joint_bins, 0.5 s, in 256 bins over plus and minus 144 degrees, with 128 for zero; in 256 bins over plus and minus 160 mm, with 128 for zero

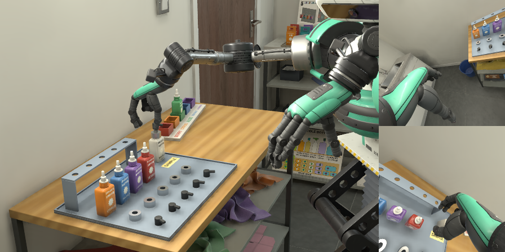R joints 88 34 -71 89 43 -101 84, 615 -183 160, 0 0 -100, 77 -64 0, 45, tips 15 17 125, 24 77 126, 7 77 125, -10 40 66, -22 39 59. L joints 1 70 47 133 81 -101 28, 370 364 274, 0 0 -100, -100 0 0, 96, tips 15 12 123, 21 -106 124, 4 -106 125, -13 -107 122, -28 -104 102. Torso joints 228. Base. Camera 694 1148 636, -14 -93 -34, -99 16 -3

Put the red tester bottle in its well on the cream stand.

128 122 127 123 127 128 130 119 128 128 128 128 128 128 128 128 128 128 128 128 128 128 128 128 128 128 128 128 128 128 255 128 128 128 128 128 128 128 128 128 128 128 128 128 128 128 128 128 128 128
